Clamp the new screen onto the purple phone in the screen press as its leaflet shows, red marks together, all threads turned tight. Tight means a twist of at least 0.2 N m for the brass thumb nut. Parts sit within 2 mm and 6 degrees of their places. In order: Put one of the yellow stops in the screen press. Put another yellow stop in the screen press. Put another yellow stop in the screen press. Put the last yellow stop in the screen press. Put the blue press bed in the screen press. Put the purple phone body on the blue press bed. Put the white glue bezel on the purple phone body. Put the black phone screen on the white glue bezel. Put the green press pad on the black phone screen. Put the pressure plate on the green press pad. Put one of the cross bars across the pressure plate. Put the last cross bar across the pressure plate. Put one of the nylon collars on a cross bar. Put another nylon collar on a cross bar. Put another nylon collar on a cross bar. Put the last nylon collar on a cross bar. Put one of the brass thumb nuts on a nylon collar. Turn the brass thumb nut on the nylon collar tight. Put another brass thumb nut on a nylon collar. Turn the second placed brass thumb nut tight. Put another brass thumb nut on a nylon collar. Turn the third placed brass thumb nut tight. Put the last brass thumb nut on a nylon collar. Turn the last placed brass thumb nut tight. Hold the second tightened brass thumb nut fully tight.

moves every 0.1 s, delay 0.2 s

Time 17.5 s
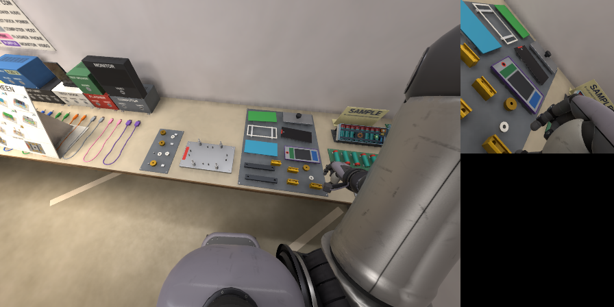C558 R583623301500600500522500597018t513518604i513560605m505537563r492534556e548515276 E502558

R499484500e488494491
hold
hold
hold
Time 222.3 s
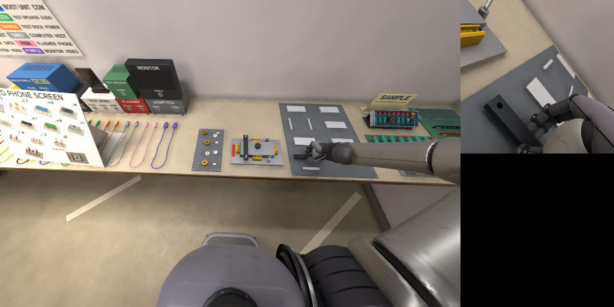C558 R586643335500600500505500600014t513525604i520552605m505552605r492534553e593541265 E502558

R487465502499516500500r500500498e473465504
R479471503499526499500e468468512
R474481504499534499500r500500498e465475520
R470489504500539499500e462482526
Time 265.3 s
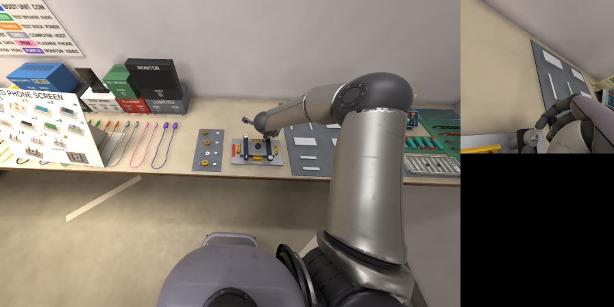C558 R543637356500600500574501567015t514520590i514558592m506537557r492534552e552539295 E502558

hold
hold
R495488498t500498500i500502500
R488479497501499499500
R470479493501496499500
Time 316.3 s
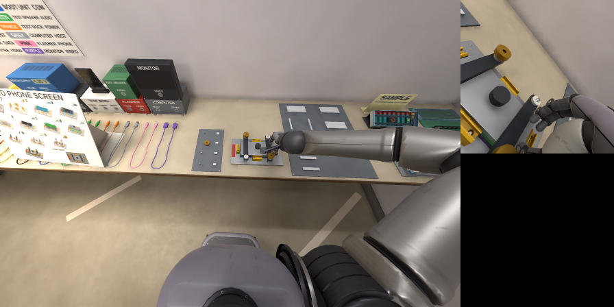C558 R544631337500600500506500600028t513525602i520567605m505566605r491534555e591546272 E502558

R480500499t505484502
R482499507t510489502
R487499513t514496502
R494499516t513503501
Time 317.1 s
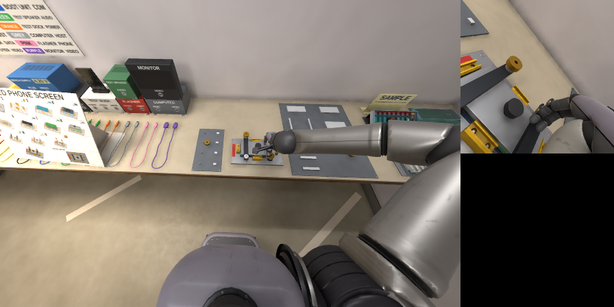C558 R538632338500600500506500600054t516500604i520567605m505566605r491534555e587545277 E502558

R516500495t495510500
R514500489t492506500e513505486
R507501484t491500500
R500501481t489495501
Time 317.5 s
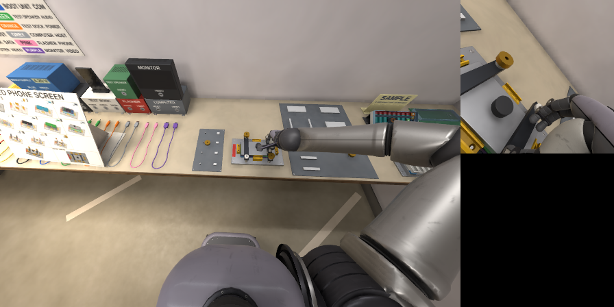C558 R542631340500600500507500600037t523517604i520567605m505566605r491534555e589545275 E502558

R492501482t488490501
R487501485t491484502
R487501489t496480502
Rt501478502
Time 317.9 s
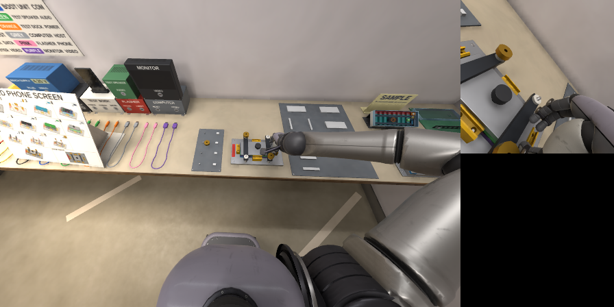C558 R544631336500600501507499600026t511528602i520567605m505566605r491534555e591546272 E502558

Rt507480502
Rt511487501
Rt510495501
Rt505505501
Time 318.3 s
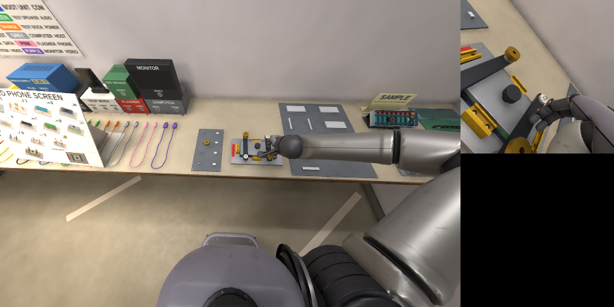C558 R541632334500600500506500600047t504507604i520567605m505566605r491534555e590546273 E502558

Rt502509501
Rt500509500
Rt499507500
Rt500507499
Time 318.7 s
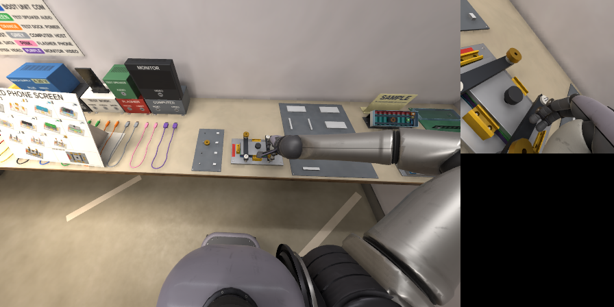C558 R541632334500600500506500600048t513505605i520567605m505566605r491534555e591546273 E502558

Rt500508499
R496500502t500509499
R492500504
R489500508t500510500
R489499513
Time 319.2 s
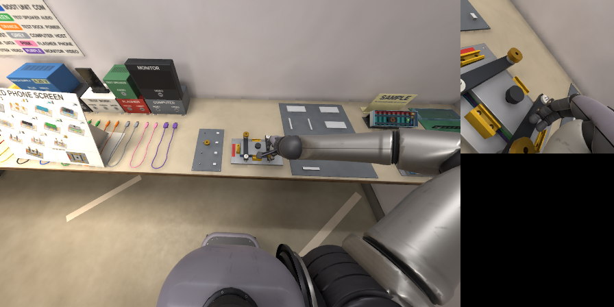C558 R540632334500600500506500600046t512508604i520567605m505566605r491534555e590546273 E502558

R493499516t502512500
R499499518t501513499
R506500516t499512499
R511500513t497509499
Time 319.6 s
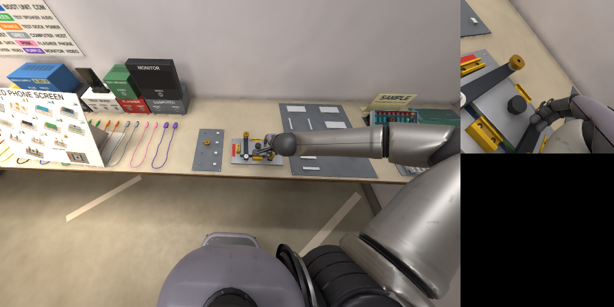C558 R538632337500600500506500600043t515510605i520567605m505566605r491534555e588545277 E502558

R514500506t496503499
R514499500t497498500
R513499494t499493501e511504489
R509499490t500492501e512504488
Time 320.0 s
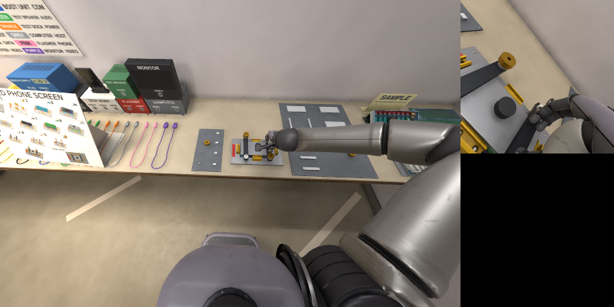C558 R541632340500600500506500600033t512521604i520567605m505566605r491534555e587545277 E502558

R505500486t501491501e510503489
R500500483t500490501e508503491
R493500483t501488501e503501496
R487500485t503486501e500502501
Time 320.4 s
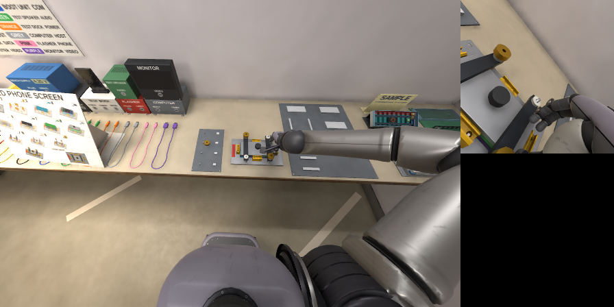C558 R544632338500600501506499600034t511520604i520567605m505566605r491534555e590546273 E502558

R485501485t504498501m501499500
R486502482t506507499i500497500m500497499
R490502482500490500500t507517498i500494500m500494499r500500498
R495501488500472500500t507523496i499492499m500492498
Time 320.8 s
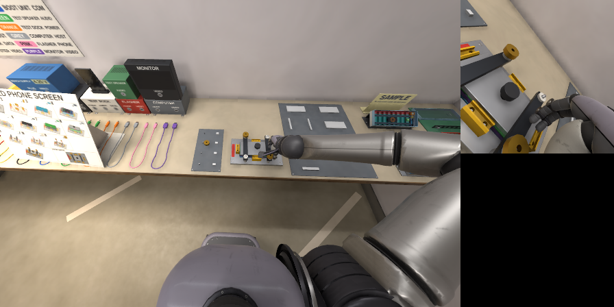C558 R541632333500600500506500600042t506512604i520567605m505566605r491534555e591547272 E502558

R498500494500465500500r500500498
R499498499500472500500t503494501i500501501m500502501r500500502
Rt502490501
R498499502500494500500t502489501i501503501m500504502
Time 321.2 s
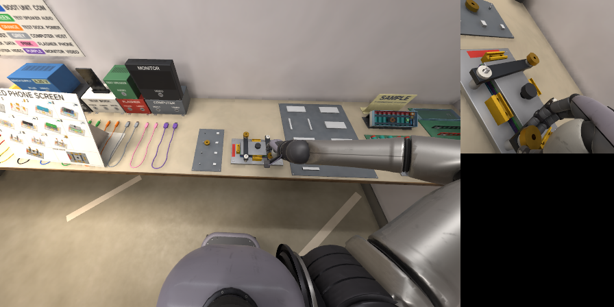C558 R540633330500600500481500598022t512524603i519559604m505559604r491534553e593546269 E502558

Rt500495501m500501501
Rt499500500
Rt499502500
Rt500506500i500495500m500495500
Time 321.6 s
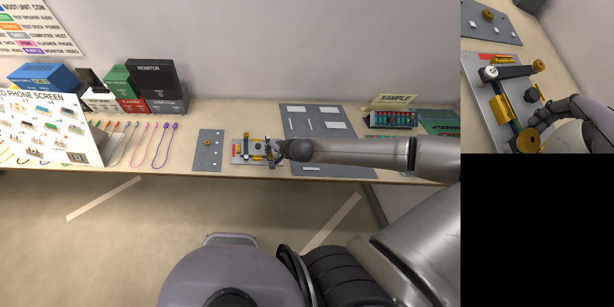C558 R540633330500600500472500596036t513514605i520563606m505563606r491534556e593545268 E502558

R498499499t500506500i500494500m500494500
Rt500505500i500494500m500494500
Rt500505500i500494500m500494500
Rt500505500i500494500m500494500
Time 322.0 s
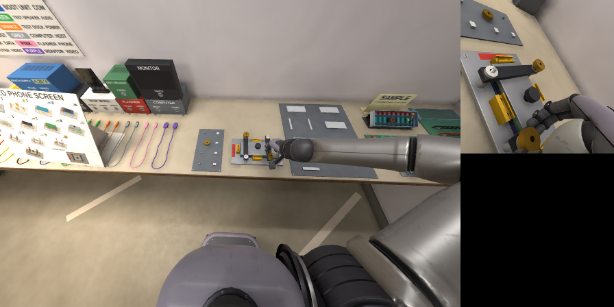C558 R540633330500600500472500596026t513520605i520558606m505558606r491534556e593545268 E502558

Rt500501500i500498500m500498499
R499500499500502500500t500510497i499495498m500494497r500500499
R499500499500514500500t502520493i498491496m500490495r500500497e502508502
R499500499500528500500t502526490i498487495m499487494
R500499499500540500500i498488496m499487494
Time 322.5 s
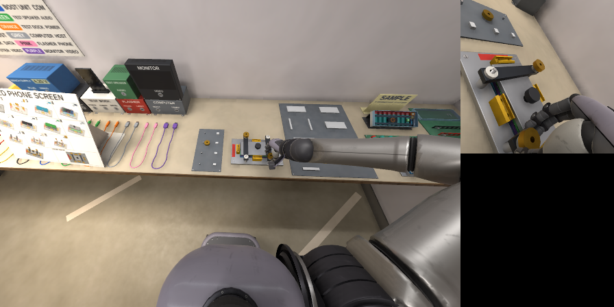C558 R540633330500600500473500596021t513521605i520555606m505556606r491534555e593545268 E502558

R500499499500543499500t502516495i499492498m500490496r500500498
R500499499501533499500r500500498
R500499499t503518494i498491497m500488495r500500498e493503511
Rt503517494r500500498
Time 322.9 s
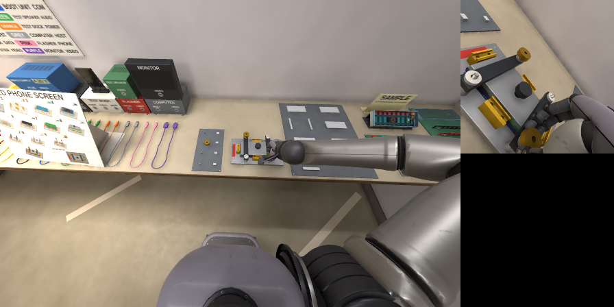C558 R540633329500600499507501600019t512524604i521554605m505556606r491534552e592547272 E502558

Rt504520493i498490497m499487495r500501498
Rt505522492i498489496m499486494r500501498
Rt505523491r500501498
R500499499500505500500r500501498
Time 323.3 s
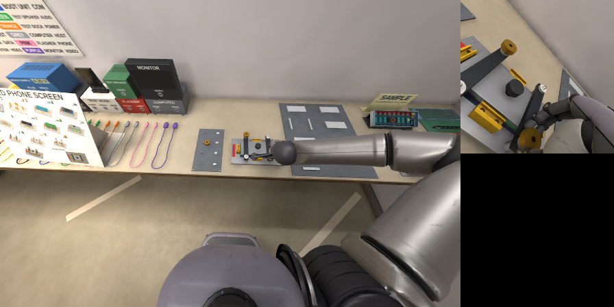C558 R540633329500600500523500597019t511523604i520554605m506556606r491534550e590548275 E502558

R500499499500512500500
R500499499500520500500
R500499499500524500500
R500499499500522500500
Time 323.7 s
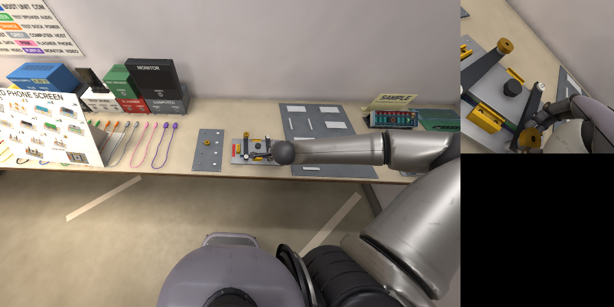C558 R540633330500600500530499595019t512524604i521554605m506556606r491536547e589548275 E502558

hold
Rt506523491m498485493
R500499498499503500500
hold
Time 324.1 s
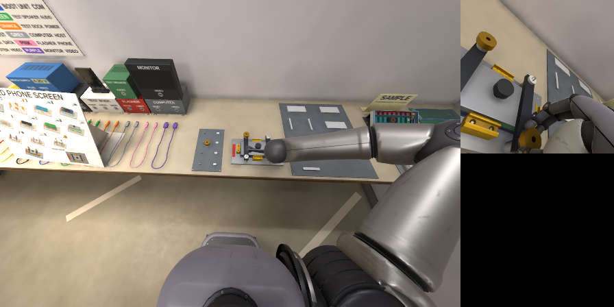C558 R540633329500600501550499587019t511524604i521553605m506556606r491536547e586547280 E502558

hold
hold
R500498499500486500500
R500498499500475500500t505517494i498491497m500490496
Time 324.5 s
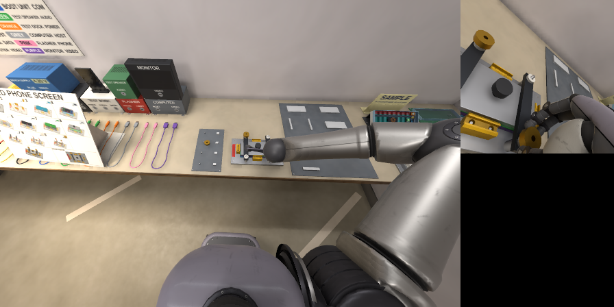C558 R540633329500600500551500586018t512524604i521554605m504555605r491536547e585547280 E502558

R500498498500473500500t502506499i499497499m500496499
R499499499500480500500t499500500i500501500m500501500
R498499499500488500500t497498500i500501500m500503500
Rt497497500i500502500m500504500
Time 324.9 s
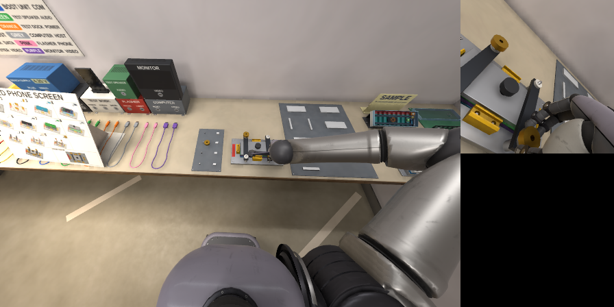C558 R540633329500600500532500595020t514523604i521555605m504556605r491536547e588547277 E502558

R499499499500497500500t498496500i500503500m500504500
Rt500493500i499508500m501506500r500499504
Rr500498505
Rr500498506
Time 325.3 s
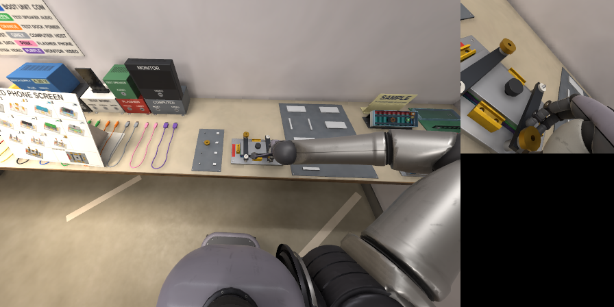C558 R540633329500600500524500597028t512519604i521559605m504560605r491536547e590547275 E502558

Rr500499504
Rr500500503
R499499500500489500500t501504500i500499500m500499500
R499499500500469500500t501509499i499496499m500496499r501500500e516504480
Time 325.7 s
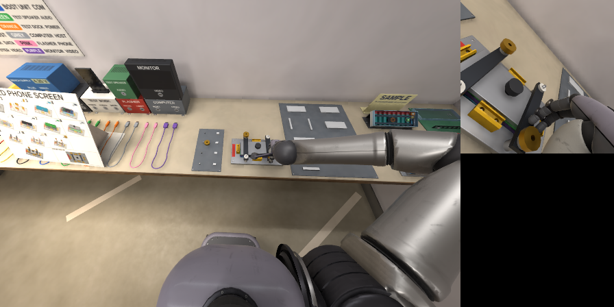C558 R540633329500600500524500597038t512514604i520565605m505564605r491534554e590547275 E502558

R499499500500462500500t501503500i500498500m500498500r500500501
R500499499501470500500t501509499i499495500m500495499r500500499
R499499499501484500500t500496501i500500501m500501501r500500501
Ri500501500m500502500
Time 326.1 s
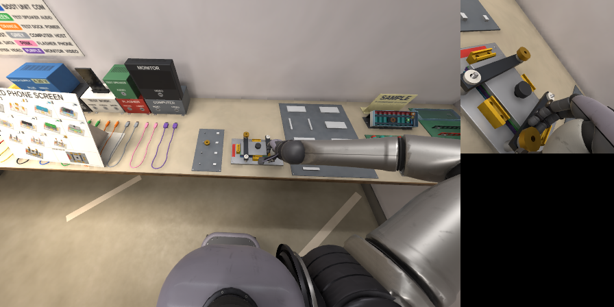C558 R540633329500600499496501600030t513520604i520562605m505562605r492534555e593547271 E502558

hold
Rm500501500
R500499500t500505500i500496500m500496500
Rt500506500
Rt500506500i500496500m500495500
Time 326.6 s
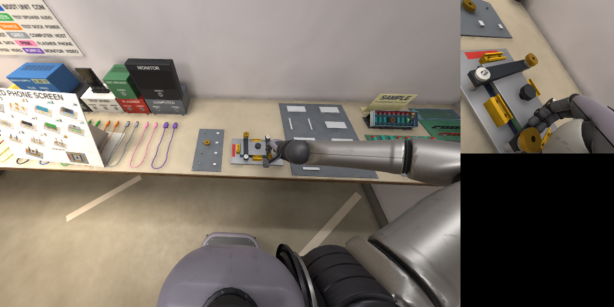C558 R540633329500600500487500599034t513516605i520563605m505563605r492534556e594548268 E502558

Rt500505500i500495500m500495500
Rt500502500m500495500
Rt500499500i500495500m501500500
R499500500500503500500t500506498i500498499m500498499
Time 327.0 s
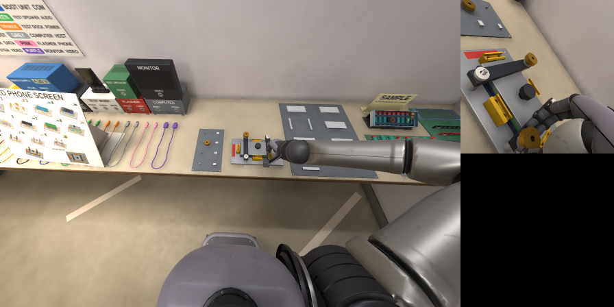C558 R540632329500600500487500599023t513522605i520557605m505558605r492534556e594548268 E502558

R499500499500515500500t501516495i499494498m500493497r500500498
R499500499500529500500t502524492i499491497m499489496
R499499500500540500500t501518494i499492498m499491497r500500497
R499499500500542500500t502517495
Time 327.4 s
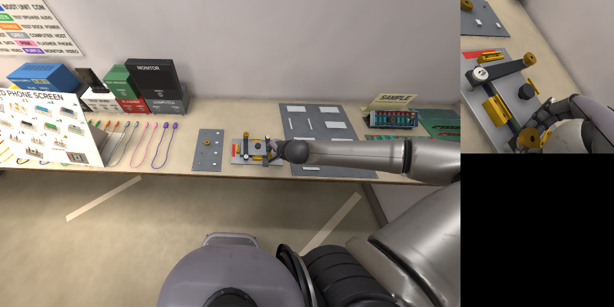C558 R540633330500600500491500600021t513523604i520556605m505557605r492534555e594548269 E502558

R500499500500532499500t505518494m500490496r500500498
Rt507521492i498491497m500489495r500500498
Rt508524491i498490497m500487495r500500498
R500499499500503500500t509524491r500500498
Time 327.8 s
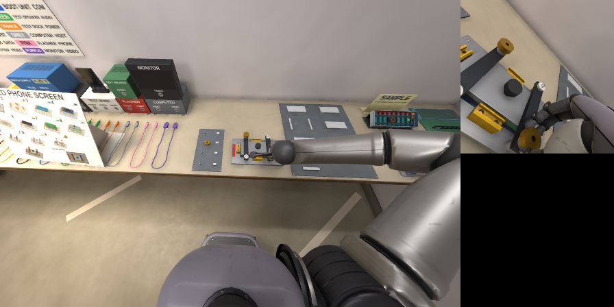C558 R540633329500600500532500595019t509524604i521554605m505557605r492534552e589547276 E502558

Rr500500498
Rt510524491r500500498
hold
R500499500500493500500
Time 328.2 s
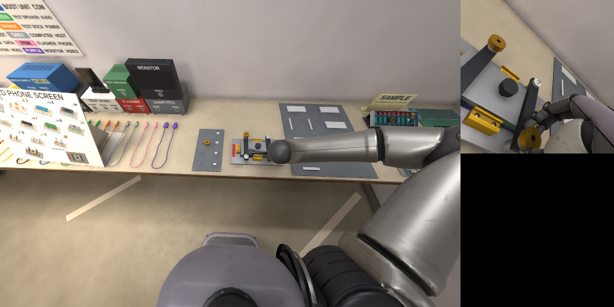C558 R540633329500600500538500592018t509525604i521554605m506557605r492534550e588547278 E502558

R500499500500480500500t510524490i497489496r500501499
R500499500500474500500t505513497i498495499m499493498e517504481
R500499499500477500500t499500500i501500500m500501500r500500501
R499499500500485500500t498499500i501501500m500502500r500499501
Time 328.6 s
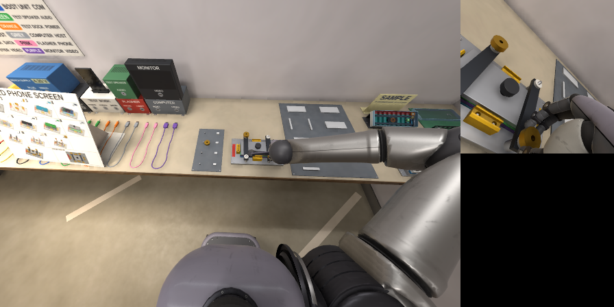C558 R540633329500600500532500595018t511524604i521554605m506556605r492534548e589547276 E502558

R499500500500492500500t498498500i500502500m501504500
R499500500500496500500t498497500i500503500m501504500
Rt499492499i499507500m500508500r500500501
Rt501492500i499507500m500505500r500500504
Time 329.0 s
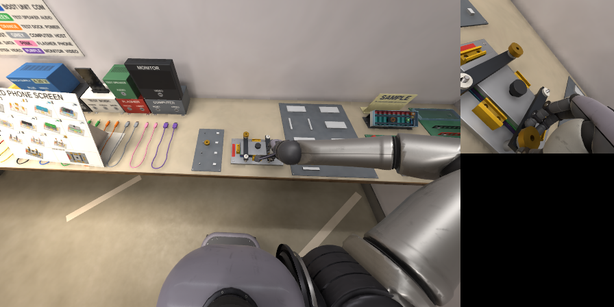C558 R540632330500600500512500599023t511522605i522557605m505559605r492534549e592548272 E502558

R499499499t502495500r500500505
Rr500500504
Rr500500503
R500498500t501498500i500502500m499501500
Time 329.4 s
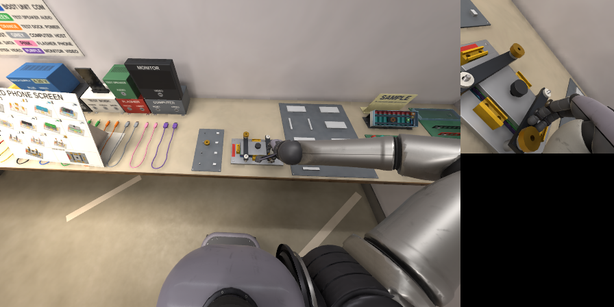C558 R540632330500600500510500599037t511514604i520564605m506565605r492534552e592548272 E502558

R505489500
R513480501500502500500
R531481503500505500500
R548488504500508500500
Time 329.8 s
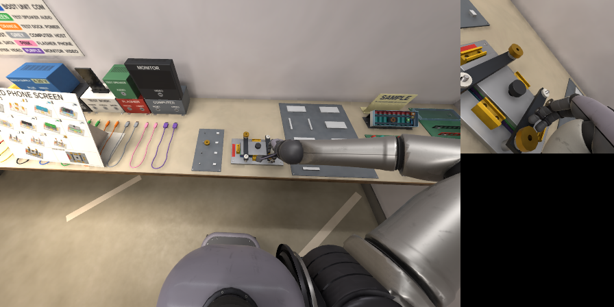C558 R541631329500600500510500599040t513513604i520566605m505566605r492534555e593548271 E502558

R561496506500510500500
R567499506500511499500e524521460
R568500506500512499500
R569501506500512499500
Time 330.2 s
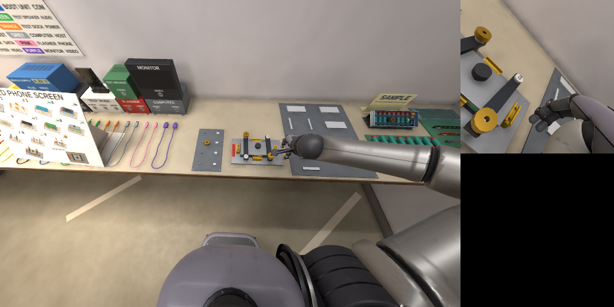C558 R556627331499600500519500598041t513512604i520566605m505566605r492534555e598548261 E502558

R569501506500512500500
R569501507500511500500
R569501507500511500500
R568501507500511499500
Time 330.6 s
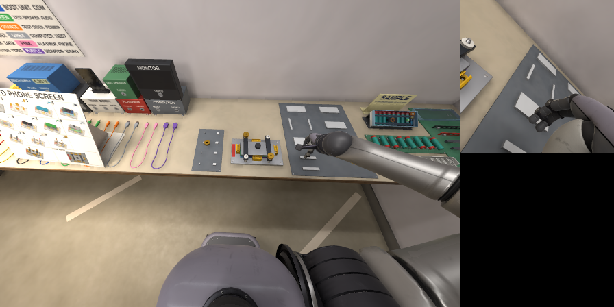C558 R578628333500600500531500595041t513512604i520566605m505566605r492534555e604556249 E502558

R568501506500512499500
R569501506500512499500
R569502506500511499500
R568504506500510499500e498497509
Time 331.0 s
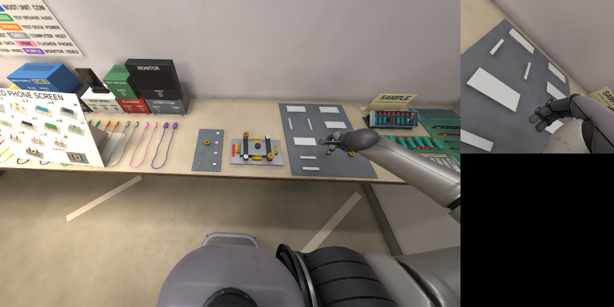C558 R600628335499600500543501590041t513512604i520566605m505566605r492534555e606561244 E502558

R564510506500508499500e497496515
R560516506501506499500
R550520506501504499500
R540520505
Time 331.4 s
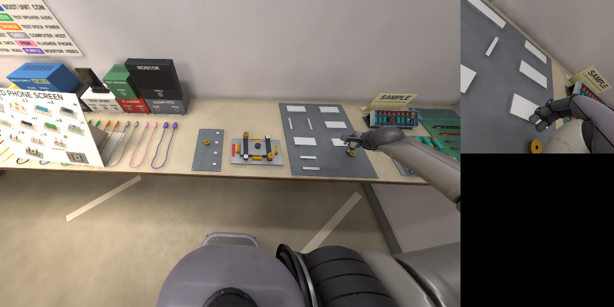C558 R622630337500600499552501585041t513512604i520566605m505566605r492534555e606561245 E502558

R525514503
hold
R504502500
hold
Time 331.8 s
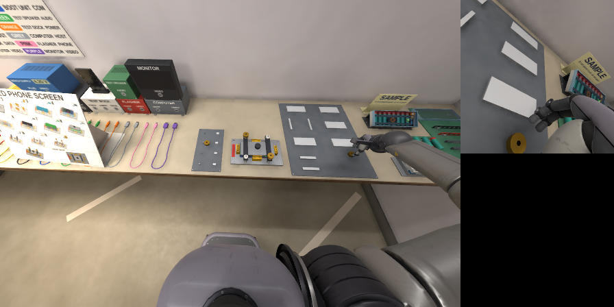C558 R634637338500600500554500584041t513512604i520566605m505566605r492534555e604560252 E502558

hold
hold
R499503500
R499507501
R500513501
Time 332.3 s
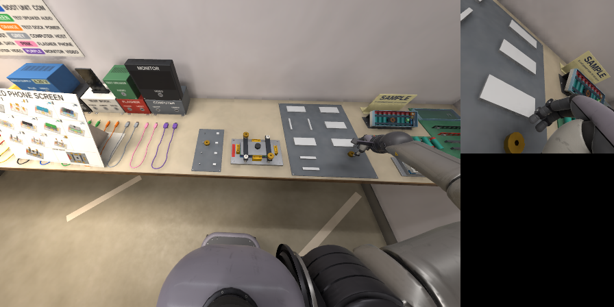C558 R635637338500600500554500584041t513512604i520566605m505566605r492534555e604560253 E502558

R500516501t500505500i500496500m500496500
R499517500t500506500i500495500m500495500
R499515499i500495500m500495500
R499509499t500505500i500495500m500495500
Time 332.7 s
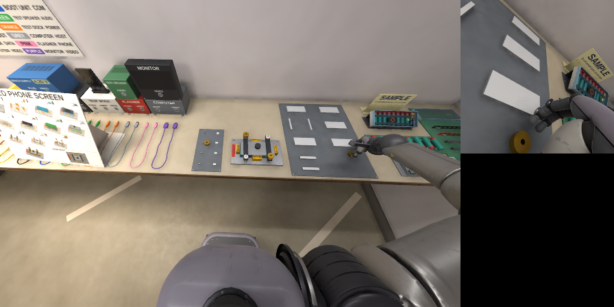C558 R635641338500600500554500584037t513514605i520564605m505564605r492534555e603561256 E502558

Rt500504500i500495500m500495500
Rt500504500i500495500m500495500
Rt500504500i500495500m500495500
Rt500502500i500495500m500495500
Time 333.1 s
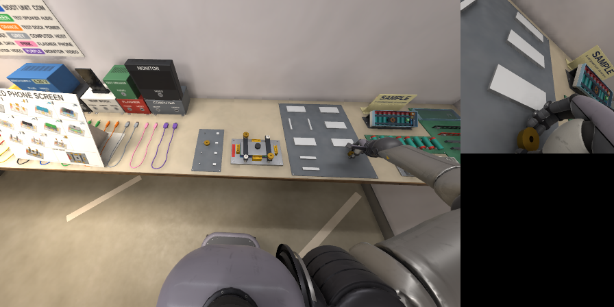C558 R635645338500600500554500584025t513520605i520558605m505558605r492534555e603562257 E502558

Rt500503499i499498499m500498499
Rt500510498i499496499m500497498r500500499
Rt501516495i499494498m500495497r500500497
Rt501517495i499493498m500494497
Ri499492497m500492497
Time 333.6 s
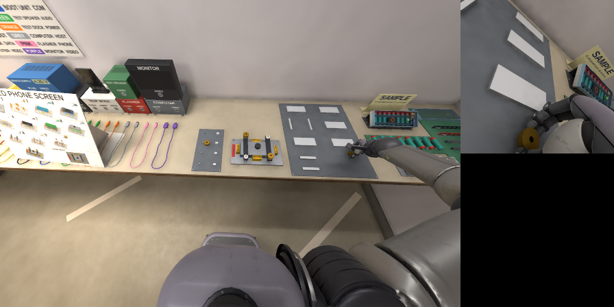C558 R635645338500600500554500584021t513521605i520555605m505555605r492534555e603562258 E502558

Rt501515496r500500498
Ri498491498r500500498
Rr500500498
hold
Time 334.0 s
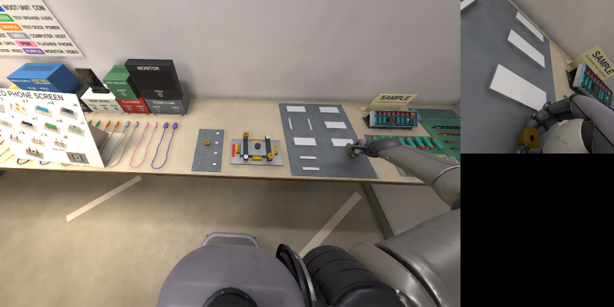C558 R635645338500600500554500584020t513523604i521555605m505555605r492534552e603562258 E502558

Rr500500498
hold
R498499499
R498491499m500493498r500501499
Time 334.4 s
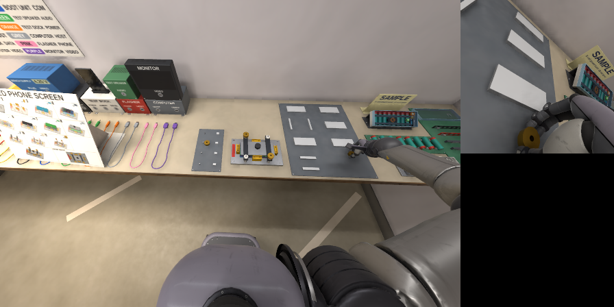C558 R635645338500600500554500584020t513522604i520555606m505555605r492534549e603562258 E502558

R498478499
R493465501500498500500
R483457503500496501500
R468460505500493501500r500501499
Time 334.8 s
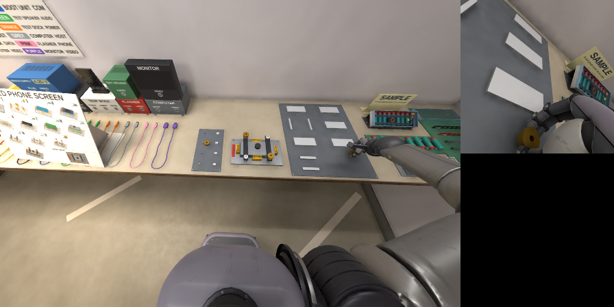C558 R635641338501600500554500584020t513522604i520555606m505555605r492535548e603561256 E502558

R453471508500490500500
R442483509500488500500
R436491511500486500500
R433494512500485500500
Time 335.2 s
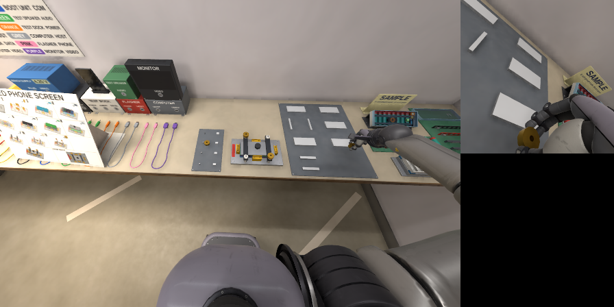C558 R625630340500600500547500588020t513522604i520555606m505555605r492535547e605559251 E502558

R433495512500485500500
R432496511500485500500
R433496511500485500500
R433496511500485501500
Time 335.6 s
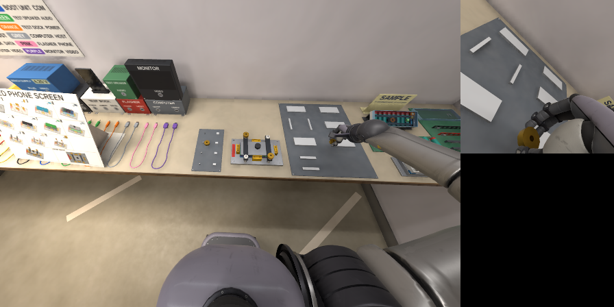C558 R605628344500600500533500594020t513522604i520555606m505555605r492536547e603555252 E502558

R433496511500485501500
R433497511500486501500
R433497511500486500500e482489528
R432497512500486500500e480490529
